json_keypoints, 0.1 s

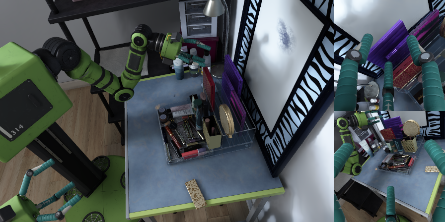R 412 -42 1131, 16 98 -7, 98 -15 14, 102. L 414 522 1073, 87 37 -34, 38 -92 -3, 56. Camera 772 -22 1619, -46 41 -78, 78 61 -14
{"right": {"points": [393.0, -160.6, 1139.9, 352.4, -33.4, 1122.8, 471.7, -51.4, 1139.9]}, "left": {"points": [309.9, 478.4, 1114.3, 428.3, 487.2, 1072.4, 399.4, 557.5, 1074.5]}}

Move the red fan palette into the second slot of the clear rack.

{"right": {"points": [393.0, -160.5, 1139.9, 352.2, -33.4, 1122.9, 471.7, -51.3, 1140.0]}, "left": {"points": [320.7, 474.5, 1110.4, 434.9, 495.9, 1061.9, 395.4, 560.6, 1057.0]}}
